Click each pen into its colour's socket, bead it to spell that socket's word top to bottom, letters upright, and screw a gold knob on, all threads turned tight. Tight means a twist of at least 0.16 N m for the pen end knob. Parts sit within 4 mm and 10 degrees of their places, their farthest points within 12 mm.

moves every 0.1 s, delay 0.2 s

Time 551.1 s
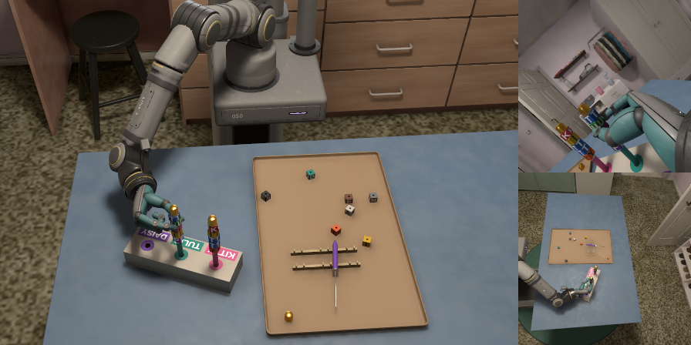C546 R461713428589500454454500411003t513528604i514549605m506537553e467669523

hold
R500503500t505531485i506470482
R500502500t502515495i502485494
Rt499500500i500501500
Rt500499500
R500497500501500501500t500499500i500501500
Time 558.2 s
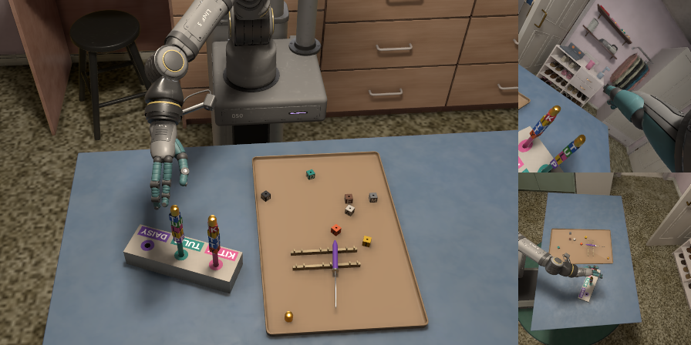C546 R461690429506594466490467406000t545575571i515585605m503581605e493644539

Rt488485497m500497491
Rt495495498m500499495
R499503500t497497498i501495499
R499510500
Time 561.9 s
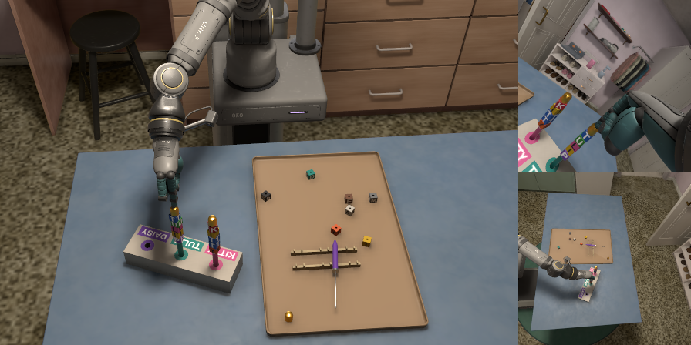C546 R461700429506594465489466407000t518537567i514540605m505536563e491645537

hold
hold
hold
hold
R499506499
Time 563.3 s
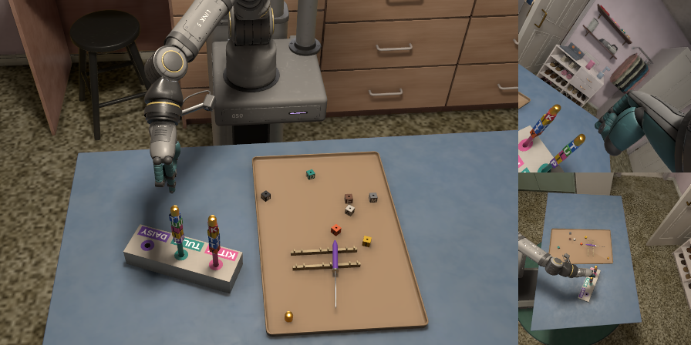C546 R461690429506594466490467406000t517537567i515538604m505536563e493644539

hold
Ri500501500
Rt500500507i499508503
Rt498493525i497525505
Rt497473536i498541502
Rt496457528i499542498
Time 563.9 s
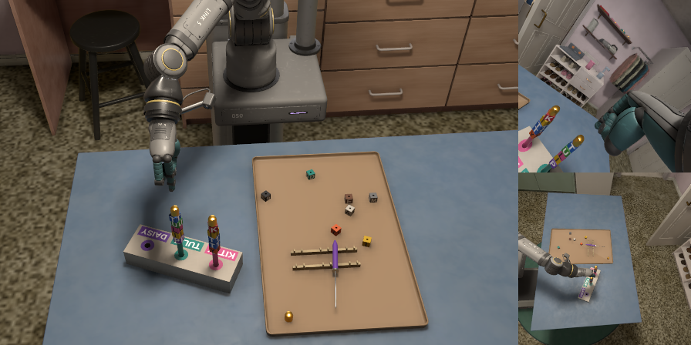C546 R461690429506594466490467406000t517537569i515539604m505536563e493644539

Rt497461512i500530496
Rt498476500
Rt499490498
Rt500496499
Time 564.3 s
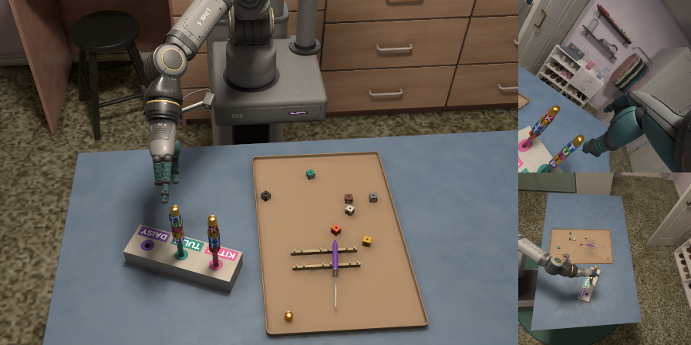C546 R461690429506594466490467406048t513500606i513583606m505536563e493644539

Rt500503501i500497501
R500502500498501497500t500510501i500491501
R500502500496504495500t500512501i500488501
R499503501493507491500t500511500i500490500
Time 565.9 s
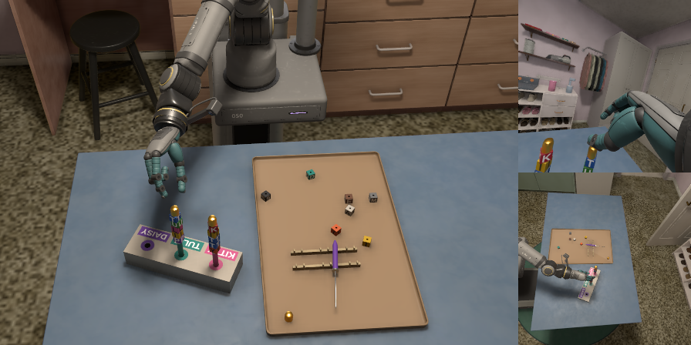C546 R462692430527567431440456434020t513516605i513560606m505536562e492641544

R500506501487514483500
R500506501487514482500
R500505501486514482500m500499500
R500506501486515482500
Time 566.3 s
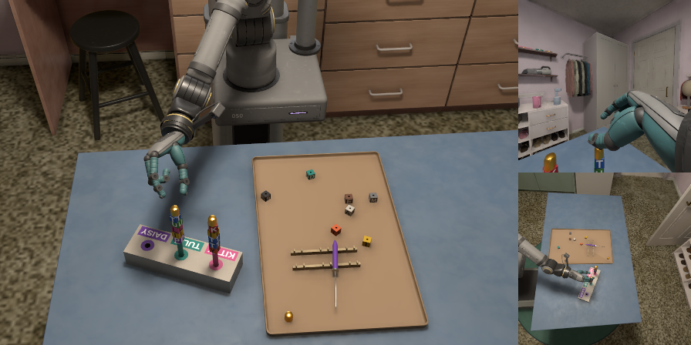C546 R461693430527552419423461450019t513518605i513561605m505537562e496642542

R500506501486514483500
R501506501487514483500
R501506501487514483500
R501505500487514482500
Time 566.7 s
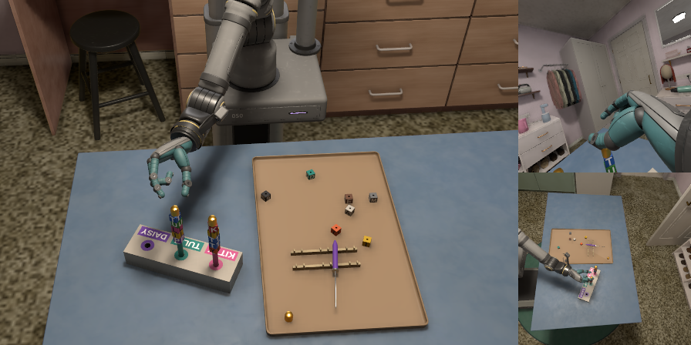C546 R461693430522534408410471468018t513518605i513561605m505536562e500644540

R501506500487514483500
R501506500488513483500
R501508501489512485500
R501511500491510487500
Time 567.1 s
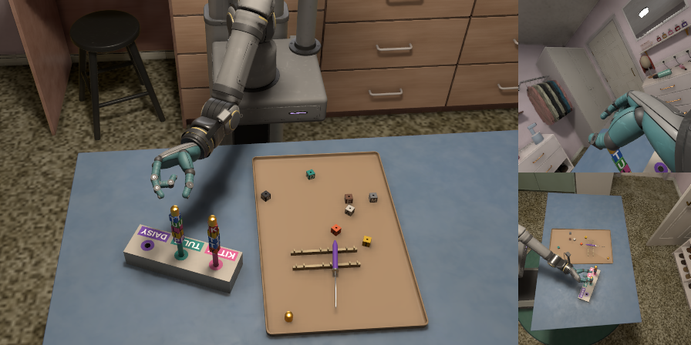C546 R462694430512517402402486485018t513518605i513561605m505536562e503646538

R501513500493508491500e509508493
R500515500495505494500e507508493
R499516500e506507493
R499517500
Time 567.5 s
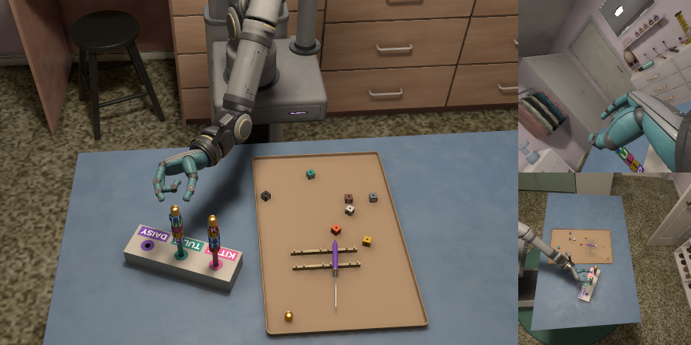C546 R462697430503507400400498496018t513518605i513561605m505536562e505648535

R499518499
R500517499
R500516500
R500512500
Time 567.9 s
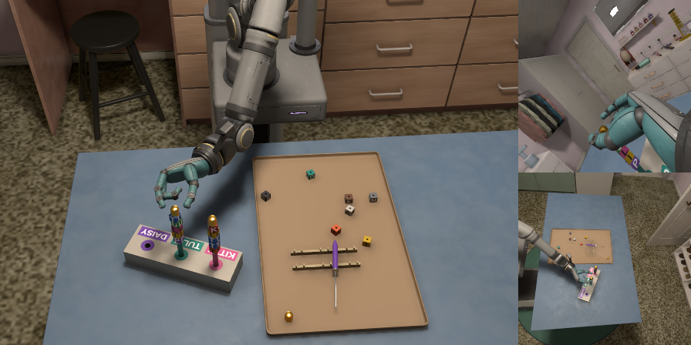C546 R462702430502505400400500498018t513518605i513561605m505536562e507651532

hold
hold
hold
R499501500
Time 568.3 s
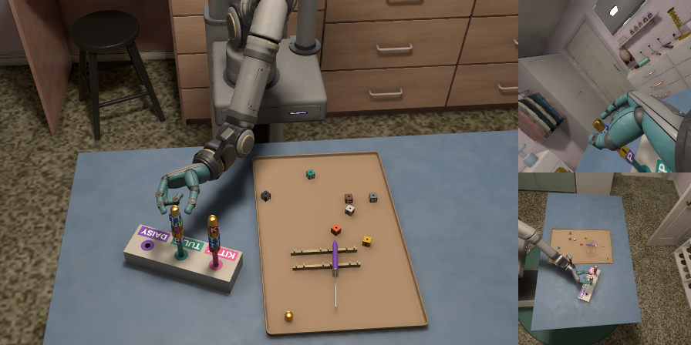C546 R462705430502505400400500498018t513518605i513561605m505536562e507653530

hold
hold
Re489495504
Re482493504
Re479492504
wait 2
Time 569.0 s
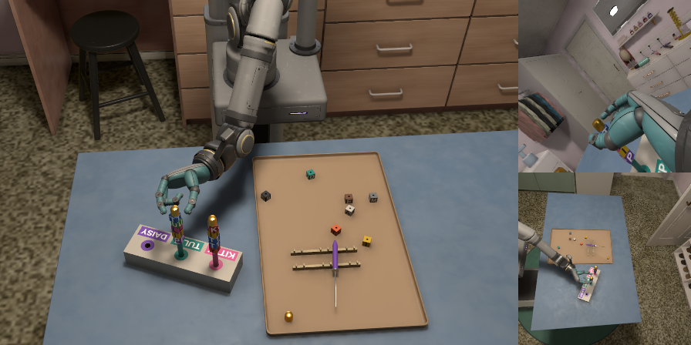C546 R462705430502505400400500498018t513518605i513561605m505536562e503652530

hold
hold
hold
R498501499500492500500t500505500i500495500
R497501499500484500500t500504499i500497499m500500499
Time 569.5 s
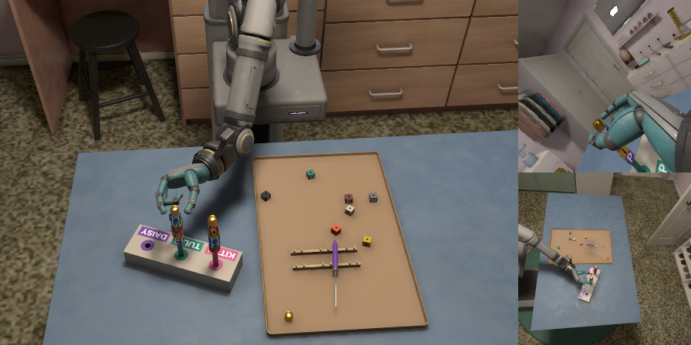C546 R462705430502505400400500498018t513518605i513561605m505536562e502652530

R495502500500478500500t500502500i500498500m500501500
R495503500500475499500t500502500i500498500
R496502500499474499500t500502500i500498500m500500499
R496502500499474499500t500501500i499500500m500500501
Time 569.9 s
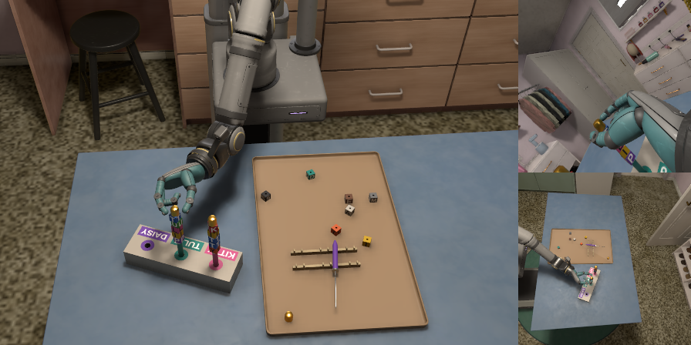C546 R462705429515505401401500485013t513521604i513558605m505536562e499651531

R496502499500474500500t500502500i500498500m500500499
R497503499500475500500t499500500i500499500m500500501
R498503499500481500500i500499500
hold
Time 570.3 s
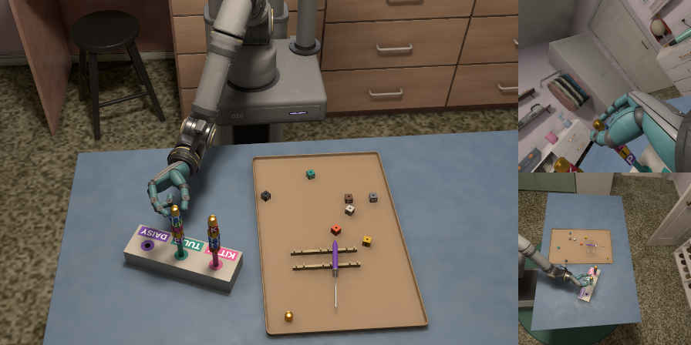C546 R461705429541503409409500459012t513523604i513557605m505537562e491651530

hold
hold
hold
hold
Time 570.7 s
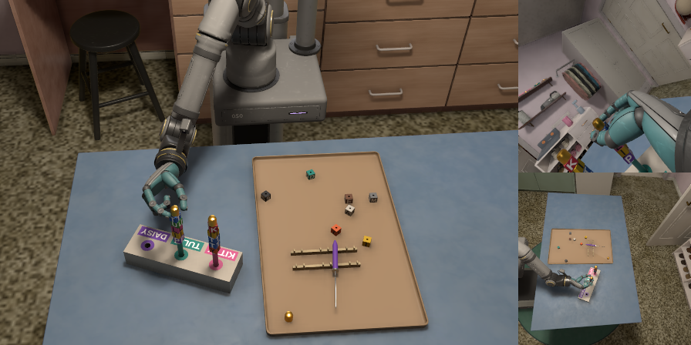C546 R461705429555503417417500445011t512523604i513556605m505537563e487652529

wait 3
R500500500t500505500i500495500
hold
Rt500505500i500495500
Rt500505500i500500499
Rt500505500i500501500
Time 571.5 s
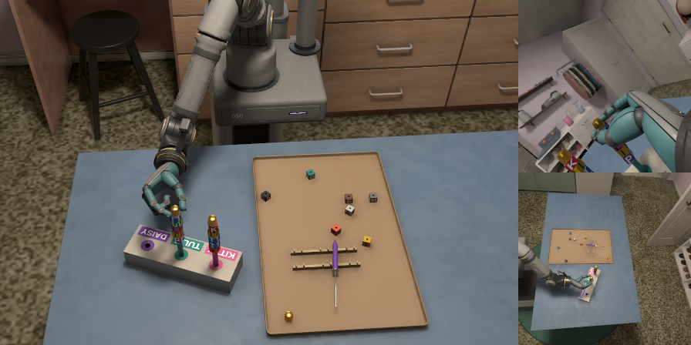C546 R461705429555503417417500445007t512526605i513553606m505537563e486652529

Rt501506498i502491498m500500499
Rt502517493i504477492m500500497
Rt504528485i506467483
Rt504531483i506468481m500500497
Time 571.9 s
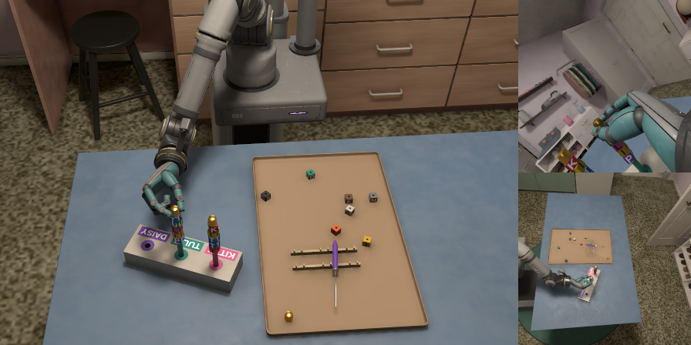C546 R461705430555503417417500445003t513529605i513552606m505537562e486652530

R501500501500503500500t504532483i506468482m500500497
R501500501500509500500
R501500501500511500500t505532483m500500497
R501501501
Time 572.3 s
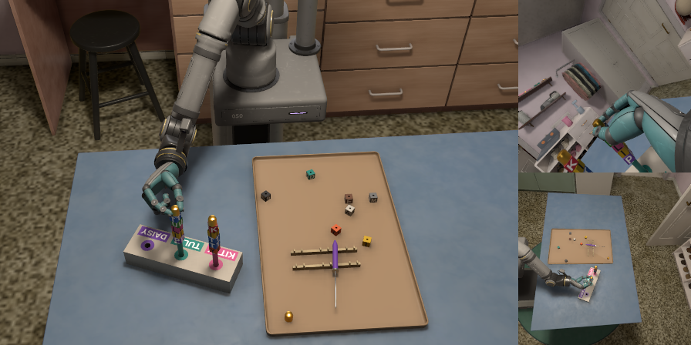C546 R461705429553503415415500447002t512529604i513550605m506537558e487652530

hold
Rt505531483i507468481m500500498
hold
hold
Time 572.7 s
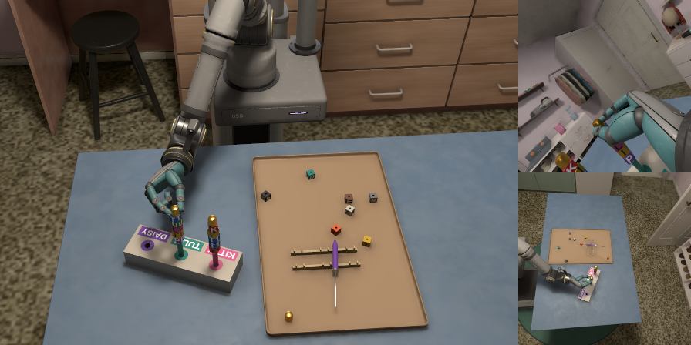C546 R461705430547503412412500453001t512530604i513550605m506537556e489651530

R501500500500506500500m500501498
R501500501500511500500
hold
R500501501500507500500
hold
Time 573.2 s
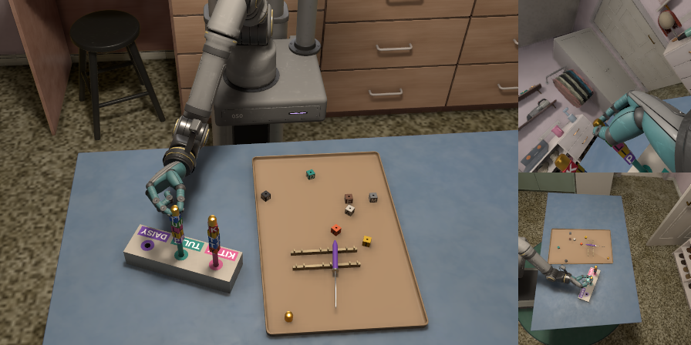C546 R461705430541504409409500459001t512530604i513551605m506538553e491651531

hold
hold
hold
R501500500500507500500
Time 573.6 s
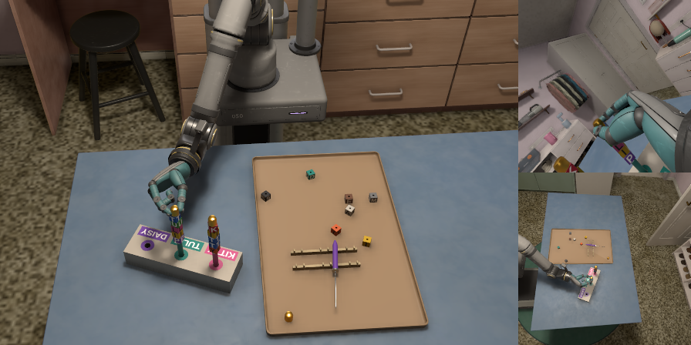C546 R461705430537504407407500463001t512530604i513551605m506538553e492651531

R502500501500514500500
R502500501500514500500
R501501501
hold
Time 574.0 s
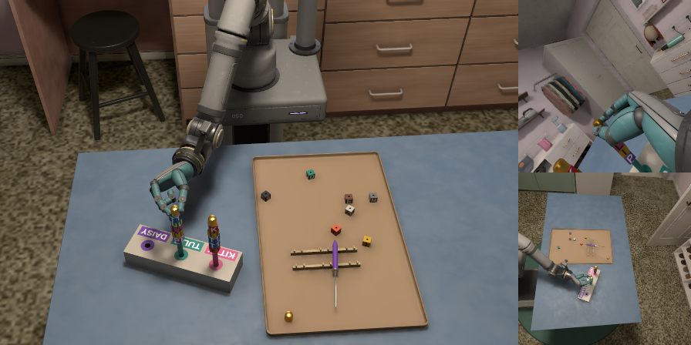C546 R461705430529504404404500471001t512531604i513551605m506538553e493650531

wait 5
R499500501
hold
hold
R500500501500507500500t505529484
R501500501500511500500
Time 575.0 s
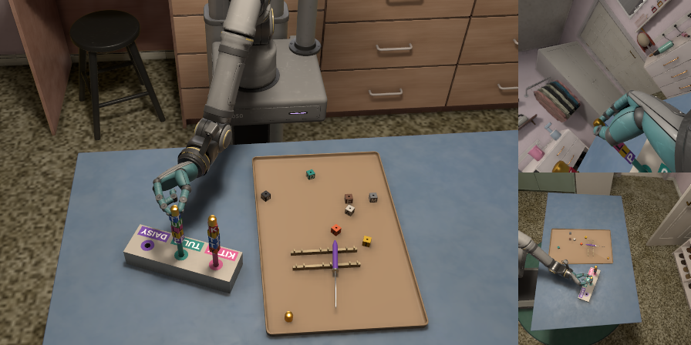C546 R462705430524504403403500476001t512531603i513551606m506538553e495650531

R501500501500511500500
hold
hold
hold
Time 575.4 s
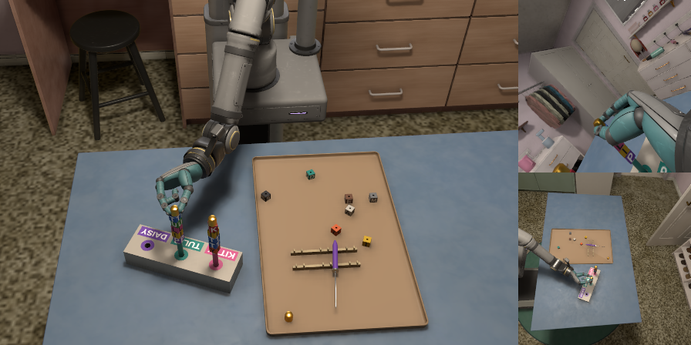C546 R462705430516504401401500484001t512531603i513551606m506538553e497651531

hold
hold
R500500501499505500500t506528485
R501500501500509500500
R501500501500509500500
